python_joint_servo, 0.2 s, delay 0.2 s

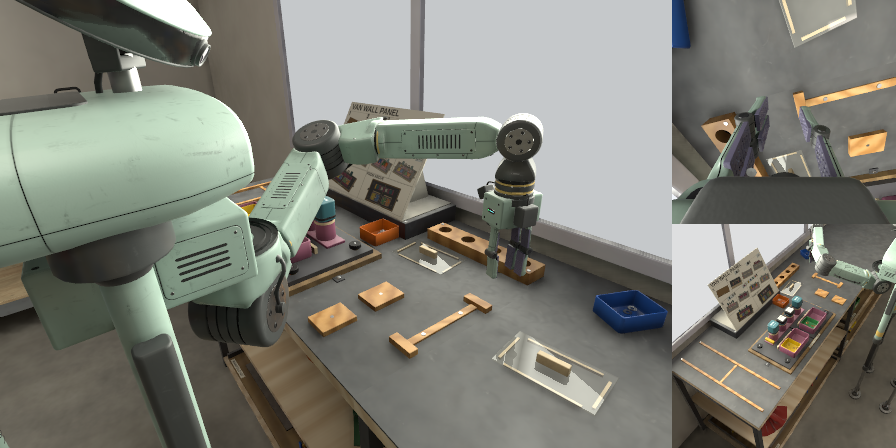R joints -42 111 83 100 68 93 -133, 706 -92 99, -1 0 -100, -96 27 1, 40. Torso joints 583. Base. Camera 97 -482 514, 48 77 -42, 83 -55 -7
arm.servo_j([-0.739, 1.938, 1.451, 1.743, 1.183, 1.625, -2.330])
arm.gripper.move(0.040)
torso.move(0.583)
base.move(0.000, 0.000, 0.000)

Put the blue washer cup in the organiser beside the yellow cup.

arm.servo_j([-0.387, 1.903, 1.566, 1.342, 1.248, 1.647, -2.164])
